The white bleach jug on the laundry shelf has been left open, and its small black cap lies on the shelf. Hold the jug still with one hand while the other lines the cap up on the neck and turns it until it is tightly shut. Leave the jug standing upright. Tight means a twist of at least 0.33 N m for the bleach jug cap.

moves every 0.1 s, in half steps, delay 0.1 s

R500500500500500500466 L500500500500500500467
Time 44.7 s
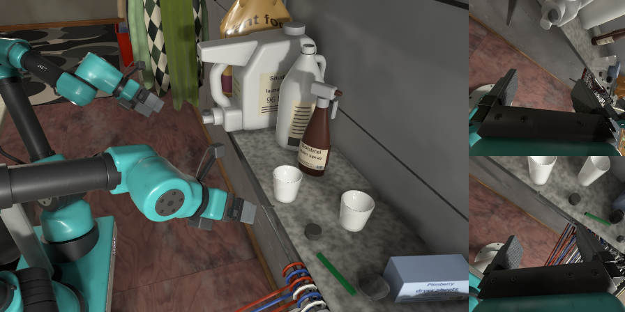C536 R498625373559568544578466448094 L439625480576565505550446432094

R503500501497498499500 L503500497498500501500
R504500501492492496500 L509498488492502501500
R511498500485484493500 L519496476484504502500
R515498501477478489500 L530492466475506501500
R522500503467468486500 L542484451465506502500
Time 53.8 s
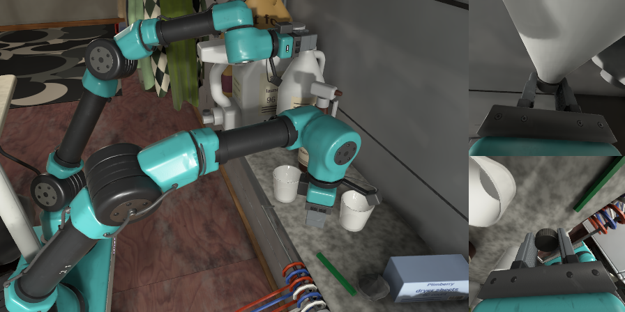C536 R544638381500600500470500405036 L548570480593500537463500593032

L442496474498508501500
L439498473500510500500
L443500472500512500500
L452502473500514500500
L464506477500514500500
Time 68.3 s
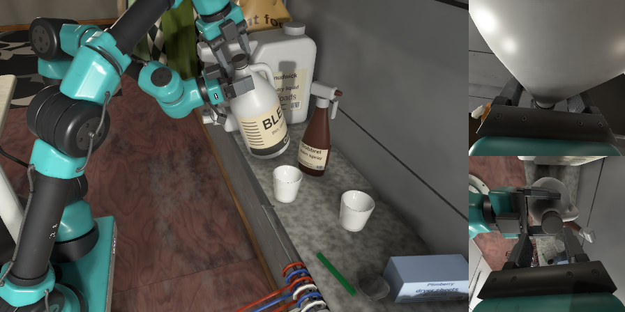C536 R498570445537590524582457538064 L508584457594471519477487596075

R473482437510500486500 L524508515491500512500
R467486433509500488500 L533508520489500517500
R462494431507500491500 L541508526488500519500
R460498429505500492500 L547510530487498522500
R461498433505500492500 L550514533485498524500
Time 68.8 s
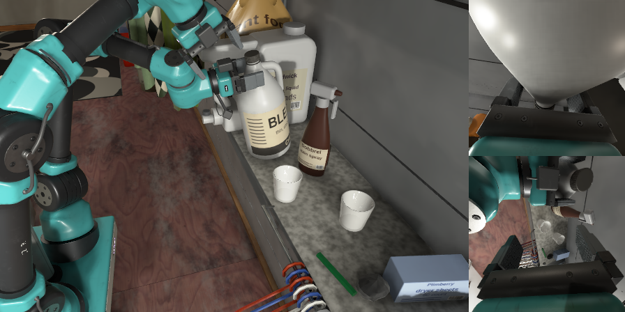C536 R488567427546583530576445534094 L517584463597486521478492597074

R470498445504500494500 L550518533485500522500
R477498459503500497500 L546520528486500520500
R485500476 L538522523488500519500
R494500489 L526520514492502513500
R499500496500500500500 L516518509495502508500
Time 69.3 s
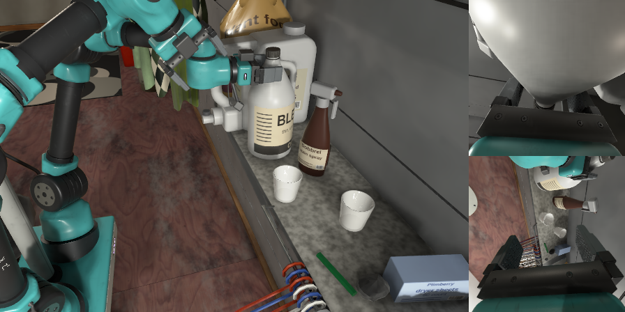C536 R483567417549581532574442533094 L528585470598503521479499598074

L510518505496500508500
L505518502498500505513
hold
hold
hold
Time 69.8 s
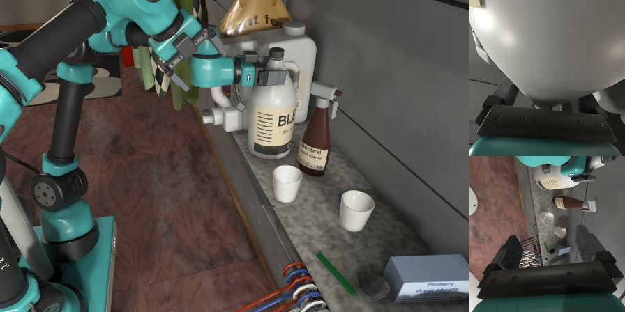C536 R483567417549581532574442533094 L529588470598506521479500598087

L500498500
R500500500 L500494500
L500488500
L501478502499498498500
L501470502501498496500
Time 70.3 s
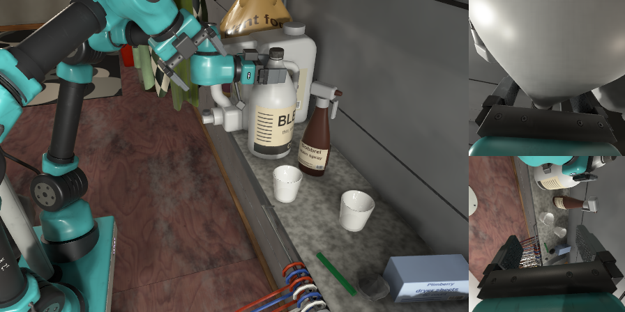C536 R483567417549581532574442533094 L529585470597506522478500598087

L502462499502500495500
L502458499502502493496
L502460499500500494500
L500464500501500496496
L500474500
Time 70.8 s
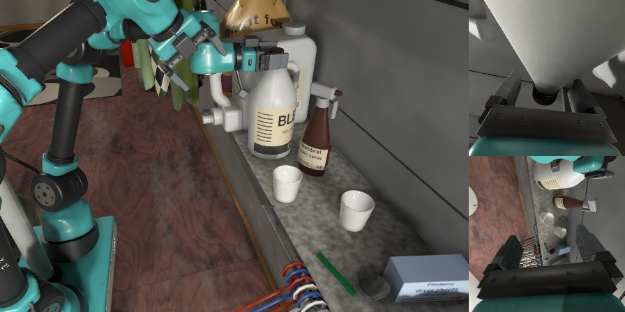C536 R483567417549581532574442533094 L529574470598501521479500598079

L501484502501500497496
hold
L500498500500500500496
hold
L500500500500500500496
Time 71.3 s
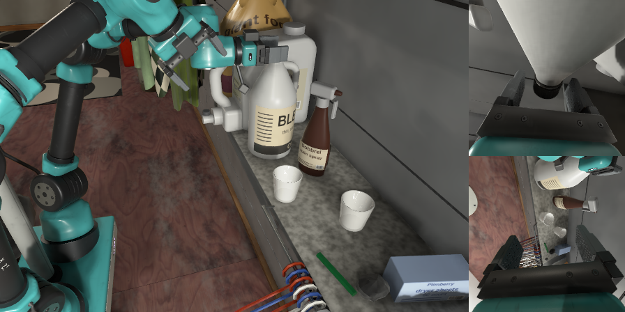C536 R483567417549581532574442533094 L529573470598500522478500598071

L500500500
L500500500500500500496
hold
L500500500500500500496
hold
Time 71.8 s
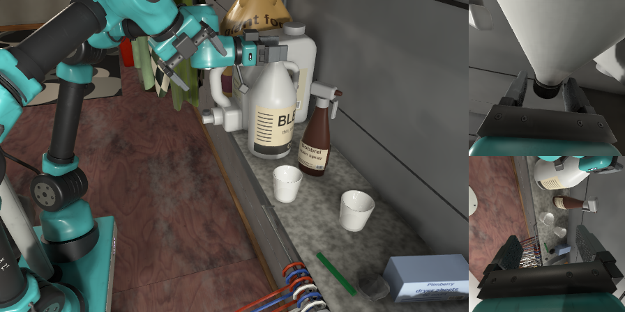C536 R483567417549581532574442533094 L529573470598500522478500598059

L500500500500500500496
hold
L500500500500500500496
hold
L500500500500500500496
